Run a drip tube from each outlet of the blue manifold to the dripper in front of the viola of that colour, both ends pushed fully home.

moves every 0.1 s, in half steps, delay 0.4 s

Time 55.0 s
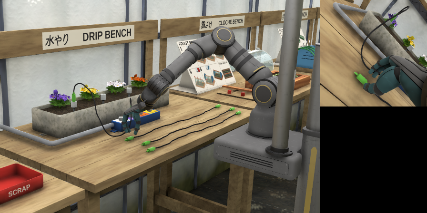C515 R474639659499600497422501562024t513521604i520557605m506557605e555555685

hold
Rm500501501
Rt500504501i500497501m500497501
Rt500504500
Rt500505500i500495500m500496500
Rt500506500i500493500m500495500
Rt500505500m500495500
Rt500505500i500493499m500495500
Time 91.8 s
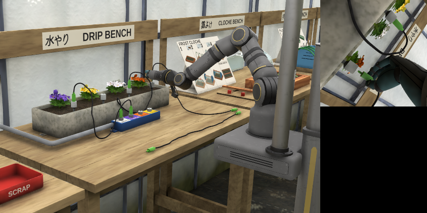C515 R492605772488506599402484489007t512529604i520549605m505548605e581554706

R500512500
R502512501
hold
R502510501
hold
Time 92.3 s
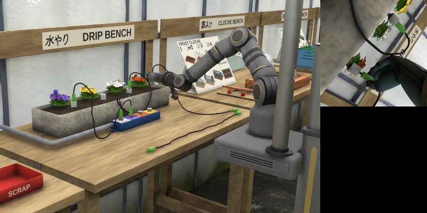C515 R492607772487505599402484488007t511529604i520549605m505549605e581556707

hold
R502510504493500500500t505526488i497485494m500488494
R502512507487500500500t506530485i497484493m500486493
R504514505487500500500i497483493
R505522504
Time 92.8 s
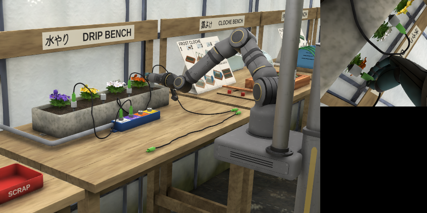C515 R492607772487505599402484488007t511530604i520549605m505549605e580556708

R505530504t506530485
R506536505
R506540505
R506538505e502518514
R505538504i496482492m497483492
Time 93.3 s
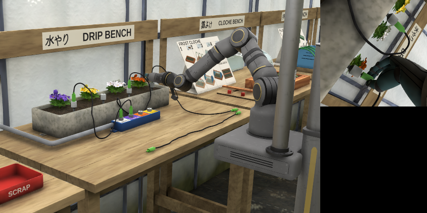C515 R492608772487509599402482489006t511531604i521549606m508550605e581556708

hold
R505534504
hold
hold
R503514502495502496500t510527487m505483492
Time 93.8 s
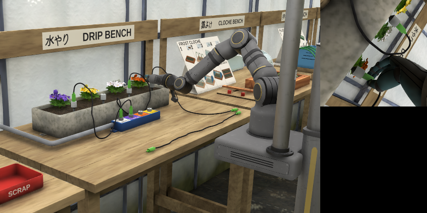C515 R493610772487508599402481489006t508532603i520550606m502551605e581558710

R500502503t510526488i497482493m505484493
R500494503t510525489i497483493m505485493
R500490503t509524489
Ri493485494
R502496501
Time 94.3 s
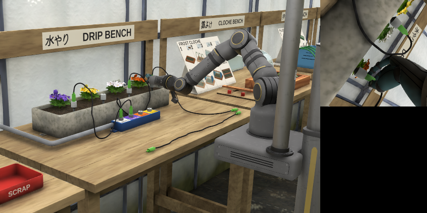C515 R493611772487509599402481489006t506532603i520550606m499551606e581558709

Rt506524489
hold
hold
R500498503t506521491i499486494m501488494
R500500503t504509496i500494497m501495497
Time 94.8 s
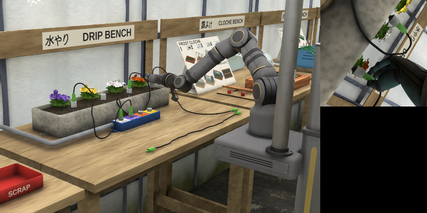C515 R493610772488511599402483490006t509531604i519550606m503550606e581556708

Rt503495500i500504499m501504499
R502502501t502491501i500508500m501508500
Rt502490501i500508500m501508500
Ri500505500
Rt501497500i499501500m501502500
hold
Rm500499500
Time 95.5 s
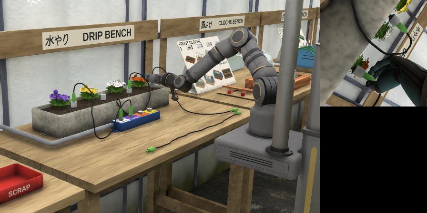C515 R493610772488511599402483490017t512525604i521555606m505555605e581556708

R504494485
R509482459499500502500
R535476448486506505500
R575484462467516510500e547442455
R613500491451528515500
R631516513440532519500
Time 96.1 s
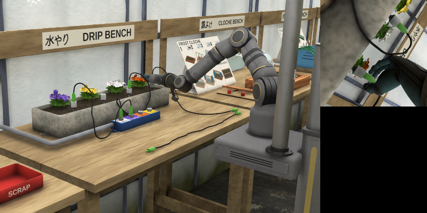C515 R493609771488511599402483490025t513520604i520558606m505558605e582554707

R635532521437534520500
R635546521434534520500
R633558517434536520500e550476468
R629562516434536520500
R630560514437536520500
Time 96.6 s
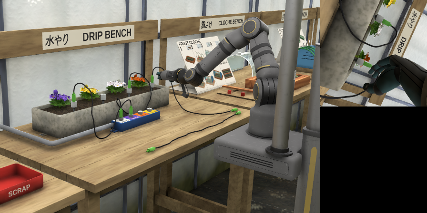C515 R514609766500540592404473512025t513520604i520558606m505557605e594542696

R633554514437534520500
R639534506440532519500
R642506499443530519500
R641480490447528517500
R638470485449526514500e504480445
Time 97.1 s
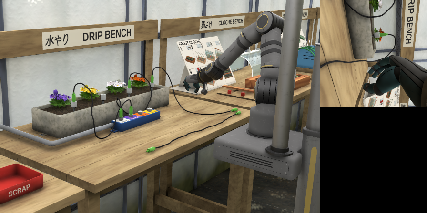C515 R541622769511577562416474547025t513520604i520558606m505557605e603538691

R622480486456522511500
R594498489465518509500
R562510495478512506500
R530512498488506503500
hold
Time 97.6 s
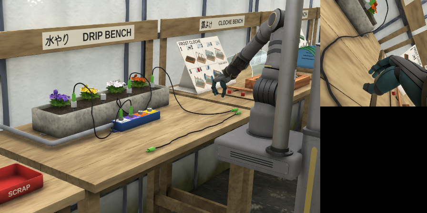C515 R573624767508598520433491574025t513520604i520558606m505557605e611535681

hold
hold
hold
hold
hold
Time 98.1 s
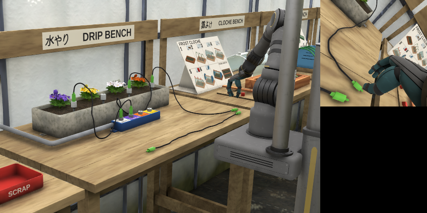C515 R587625765504600502440501580025t513520604i520558606m505557605e612535680

R498500503
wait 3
R500526500
R500554500
R500576500
R500576500
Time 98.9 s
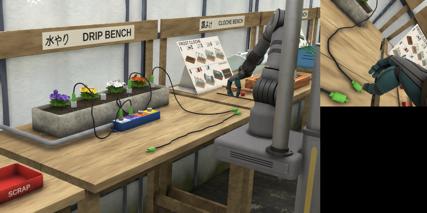C515 R586625765505600502440501580025t513520604i520558606m505557605e612535680

R497562500
R497546500
R499526502
hold
hold
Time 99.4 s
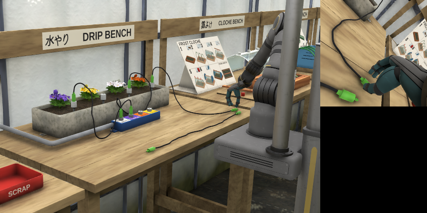C515 R586639765505600502440501580025t513520604i520558606m505557605e618540688

hold
Rt500505500i500495500m500495500
hold
Rt500505500i500494500m500495500
Rt500504500i500493499m500495500
Rt499504500i500493499m500495500
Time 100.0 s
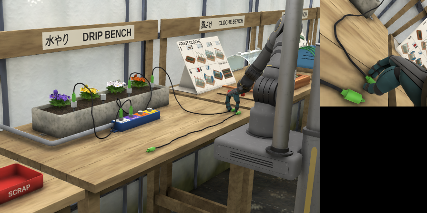C515 R586642765504600502440501580023t513521604i520557606m505556605e619542690

Rt499504500i500493500m500495500
Rt500499500i500495500m500501500
Ri500494500
Rt500506499i499497499m500496499
R500504497t501515496i498494497m500492497
